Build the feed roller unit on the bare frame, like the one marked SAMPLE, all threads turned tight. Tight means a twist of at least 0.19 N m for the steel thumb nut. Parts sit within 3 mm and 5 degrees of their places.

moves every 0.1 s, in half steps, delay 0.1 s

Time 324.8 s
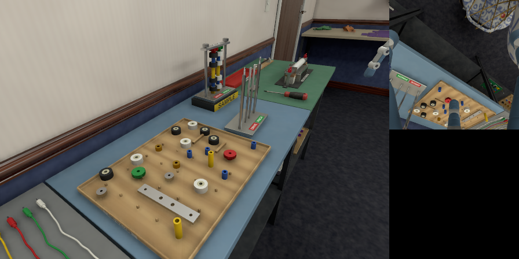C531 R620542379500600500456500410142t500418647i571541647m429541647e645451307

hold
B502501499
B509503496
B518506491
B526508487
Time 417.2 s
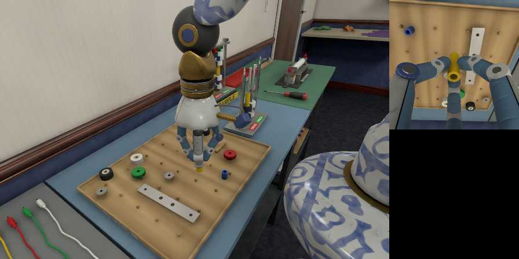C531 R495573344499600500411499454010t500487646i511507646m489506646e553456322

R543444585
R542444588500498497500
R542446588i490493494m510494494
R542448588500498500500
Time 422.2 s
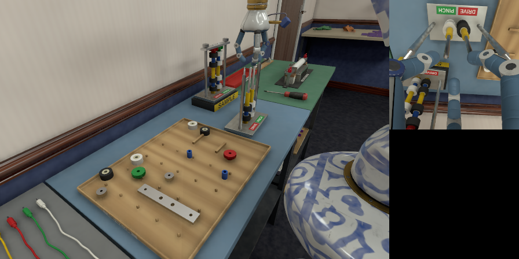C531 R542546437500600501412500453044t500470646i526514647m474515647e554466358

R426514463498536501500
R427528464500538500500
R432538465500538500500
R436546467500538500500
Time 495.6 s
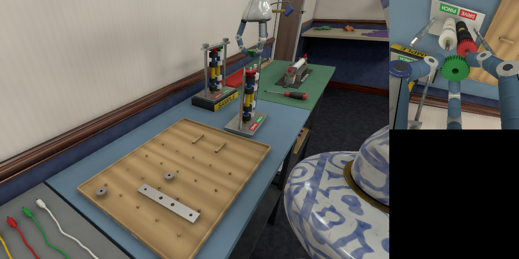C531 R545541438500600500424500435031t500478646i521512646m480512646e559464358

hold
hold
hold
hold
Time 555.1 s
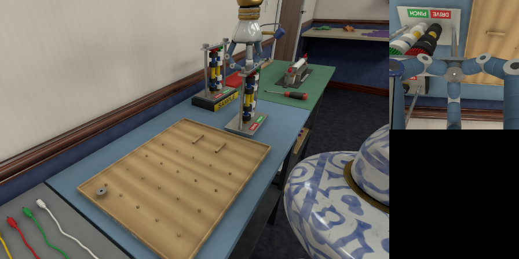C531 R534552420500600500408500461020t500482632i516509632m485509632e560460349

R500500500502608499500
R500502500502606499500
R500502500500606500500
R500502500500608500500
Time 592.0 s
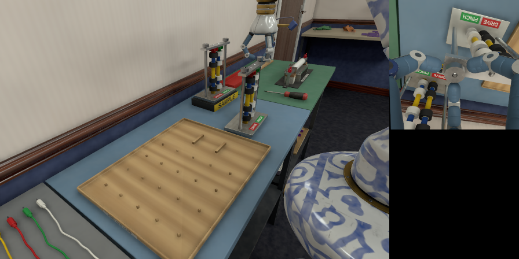C531 R554552450500600500428500430035t500474633i522513632m478513632e563471371

R500498500500450500500
R500500500500476500500
hold
hold
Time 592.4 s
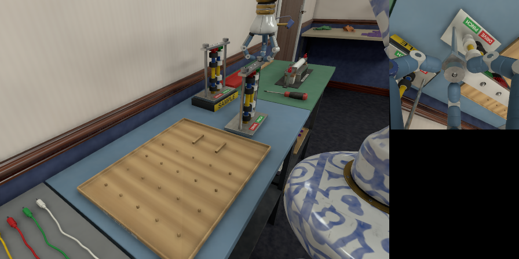C531 R554552450500600500454500411035t500474633i522513632m478513632e565471371

hold
R500498500t500506500i496497500m504498500
hold
Rt500505500
Rt500503500i496498500m504498500
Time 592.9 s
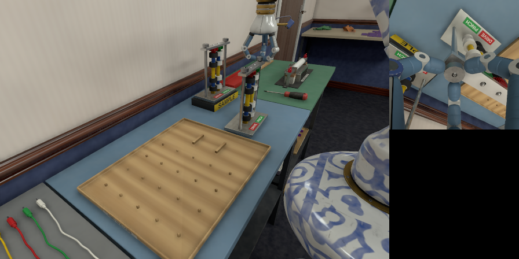C531 R554552450500600500454500411027t500480633i519511632m481511632e565471371

Rt500503500i496498500m504498500
Rt500498499i496498500m504498500
Ri501500500m504497500
Rt500502499i498499499m502499499
Rt500506498i494497496m505497496
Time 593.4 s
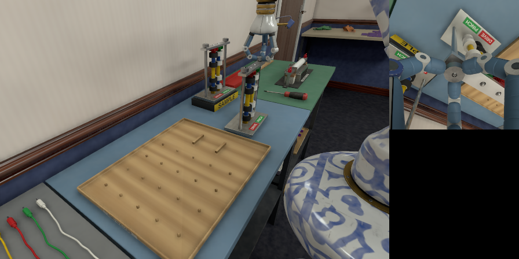C531 R554552450500600500454500411023t500479632i517509633m484509633e565471371

Ri493496496m505497496
R500500500500522500500
R500500500500564500500
R500500500500592500500
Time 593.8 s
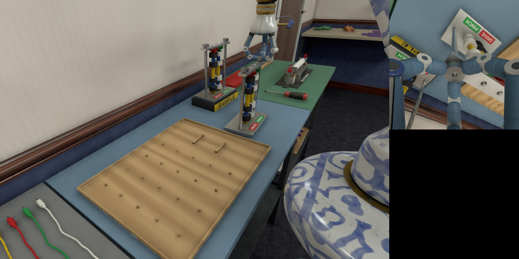C531 R554552450500600500449500414020t500482632i516509632m485509632e565471371

R500500500500602500500t500504498i493497496m505497497
R500500500500604500500t500505497i492496495m506497496
R500500500500604500500i491496495m507496495
R500500500500604500500t500506497e475508496
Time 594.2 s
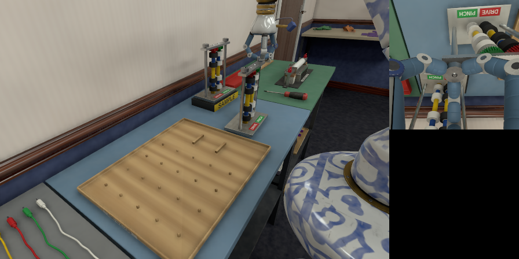C531 R554552450500600500408500461020t500482632i516509632m485509632e562472370

R500500500500602500500
R500500500500602500500
R500500500500602500500
R500500500500604500500
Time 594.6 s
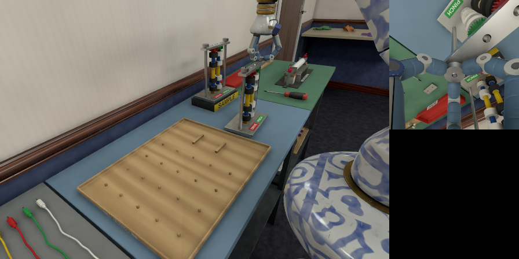C531 R554552450500600501411500545020t500482632i516509632m485509632e557473370

R500500500500604500500
R500500500500602500500
R500500500500602500500e473512500
R500502500500602500500
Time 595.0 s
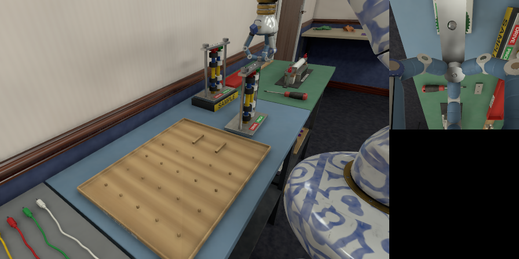C531 R554552450500600501459500591020t500482632i516509632m485508632e553475369

R501502502500604500500
R501502502500604500500
R501502502500604500500
R501502502500602500500
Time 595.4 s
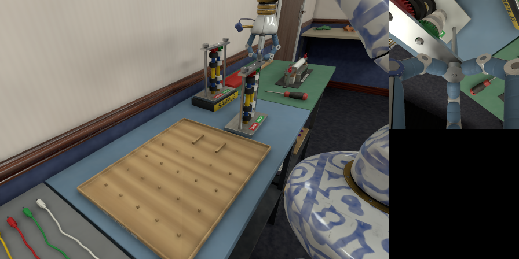C531 R554552450500600501543500590020t500482632i516509632m485508632e548477369

R501502502499602498500e474520502
R501502502499604498500m508497496
R501502502500604500500
R501502502500602500500
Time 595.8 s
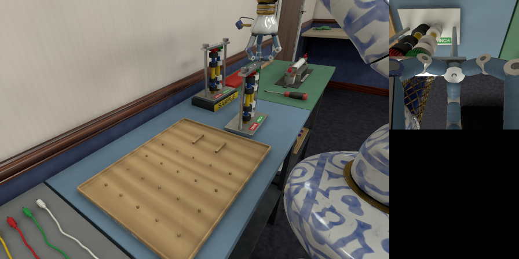C531 R554552450500600500590500543020t500482632i516509632m485508632e543481369

R501502502499602498500
R503502500499604498500e477524502
R503502500500604500500
R503502500500602500500
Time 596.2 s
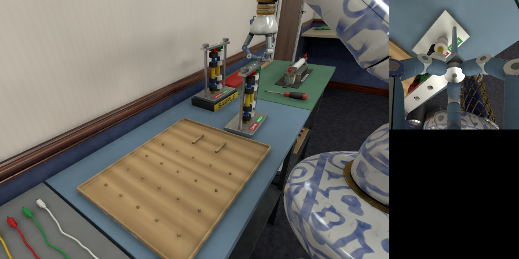C531 R554552450500600500591500459020t500482632i515509632m485509632e538485370

R504502502499602498500
R504502502499588498500
R503502500500562500500
R503502500500536500500
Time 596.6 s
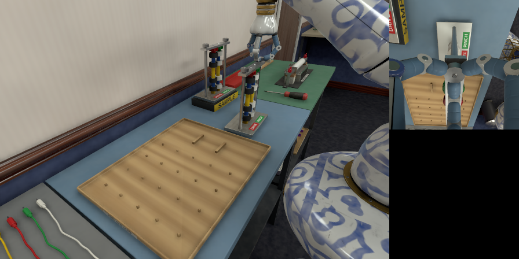C531 R553552450500600500541500409020t500482632i515510632m485509632e535488370

hold
R503502500500504500500
Re496506501
hold
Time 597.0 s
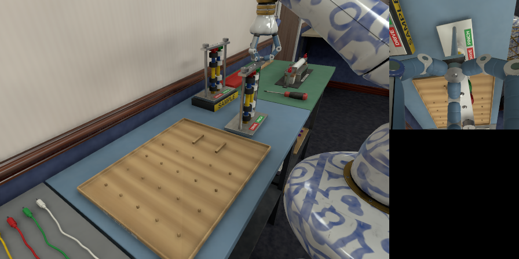C531 R553552450500600501526501403020t500482632i515510632m485509632e535489370

hold
hold
R503502500499496498500t500503498i496498498m505499498
R503502500499492498500t500501500i499500500m501500500
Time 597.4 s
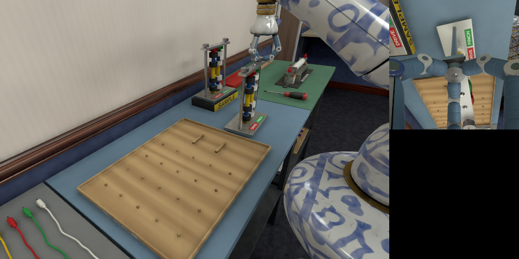C531 R553552450500600501525501403020t500482632i515510632m485509632e534490370

R503502500500482500500t500499500i501500500m499500500
R503502500500468500500t500498500i501500500m499501500
R503502500500436500500t500497500i502501500m499501500
R502500499500406500500t500497500i503501500m499502500
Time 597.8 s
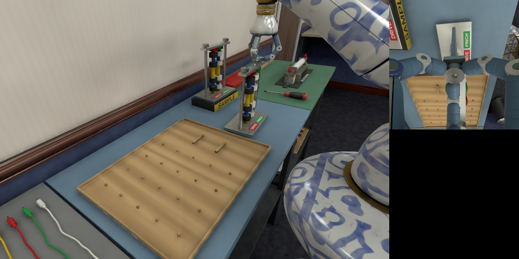C531 R554552450501600500537500407023t500481632i516510632m482509632e535489370

R502498499500394500500t500495501i505502500m496504500e516480498
R500500500500392500500
R500500500500392500500m497502500
R500500500498392501500m499500500
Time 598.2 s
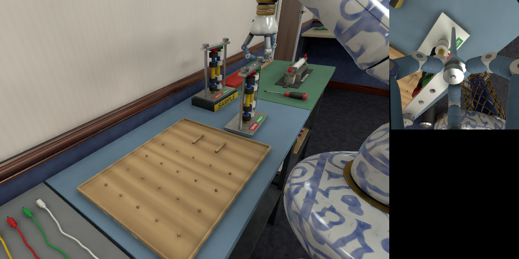C531 R554552450501600501591500457032t500476633i521512632m479513633e538485370

R500498500498392501500t500499500e520484500
R500498500501392502500
R500500500501394502500
R500498500500392500500
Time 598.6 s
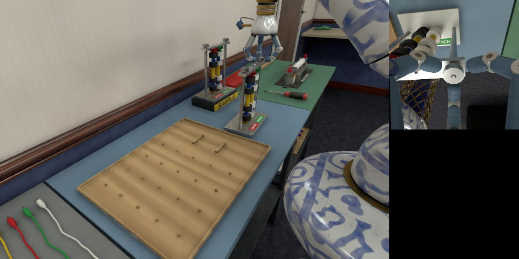C531 R554552450500600501589500546035t500475633i522513633m478513633e543481369

R500500500500392500500
R499500498500392500500e517488500
R500498500500394500500
R500498500500392500500
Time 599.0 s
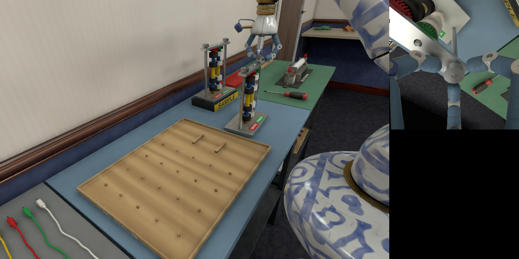C531 R554552450500600501528499596035t500475633i522513633m478513633e548477369

R500500500500392500500
R500500500500392500500
R500500500500392500500
R500498500500392500500
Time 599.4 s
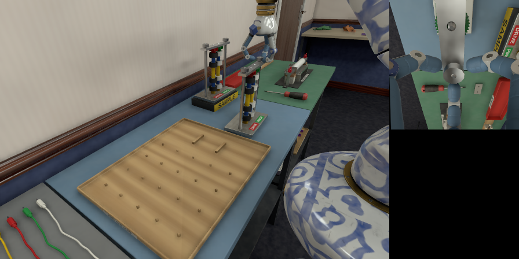C531 R554552450501600501450500587035t500475633i522513633m478513633e553474369

R500498500500392500500e517496503
R500498500500394500500
R499500498500394500500
R500500500500392500500
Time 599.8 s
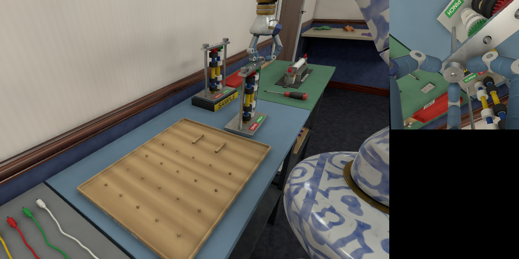C531 R554552450500600501406500533035t500475633i522513633m478513633e557473370

R500500500499392498500
R500498500500392500500
R500498500500392500500
R500500500500398500500
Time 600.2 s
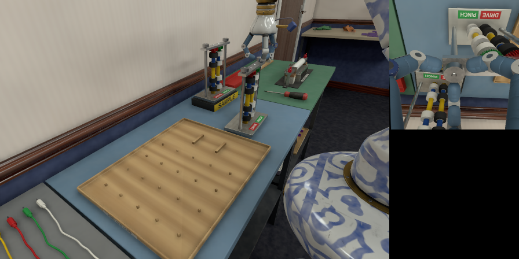C531 R554552450500600501416500446035t500474633i522513633m478513633e562472370

R500500500500422500500
R500500500500450500500
R500500500500476500500
hold
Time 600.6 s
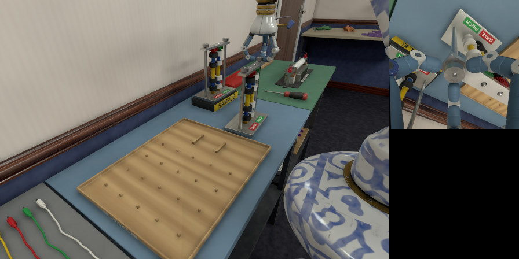C531 R554552450500600500452501412035t500474633i522513633m478513633e566471371

hold
Rt500503500i498499500m502499500
Rt500505500i496497500m504497500
Rt500505500m504497500
Rt500504500i496497500m504498500
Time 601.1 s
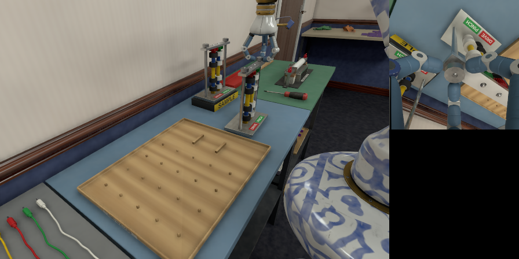C531 R554552450500600500454501411030t500477633i520512633m480512633e566471371

Rt500503500i496498500m505498500
Rt500503500i495498500m505498500
Rt500499500i499500500m501500500
Rt500501498i496498497m503498497
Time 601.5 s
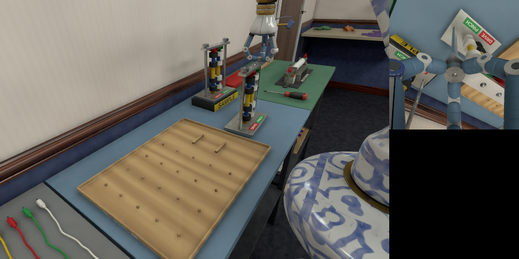C531 R554552450500600500454501411022t500480633i517510633m484509633e566471371

R500500500t500504497i493496495m507496495
Rt500506496i491494493m509495493
R500498500500506500500i491495494m508496494
R500498500500542500500m508496495e485500496
R500498500500582500500
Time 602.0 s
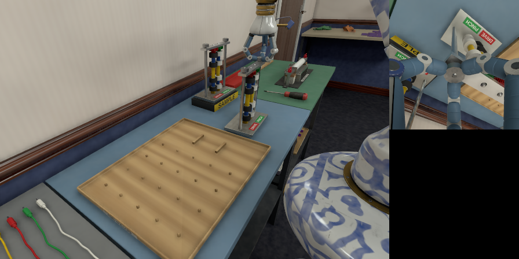C531 R554552450500600500449500414020t500482632i516509632m485509632e566471371

R500498500500600500500
R500498500500604500500
R502498499500604500500
R502498499500602500500
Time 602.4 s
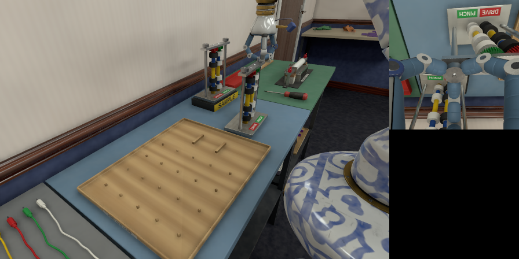C531 R554552450500600500408500461020t500482632i516508632m485509632e562472370

R500498500500602500500
R500498500500602500500
R500498500500604500500e475510496
R500498500500604500500
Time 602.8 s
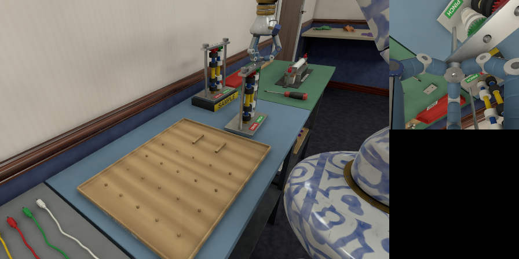C531 R554552450500600500411500545020t500482632i516508632m485508632e558473370

R500498500500602500500
R500500500500602500500
R500500500500604500500
R500498500500604500500
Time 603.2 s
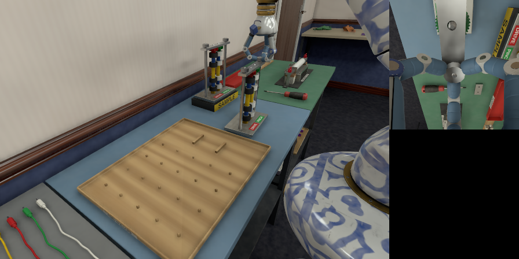C531 R554552450500600500468500595020t500481632i516508632m485508632e553475370

R500500500500602500500e473512497
R500500500500602500500
R500500500499602498500
R500500500499602498500
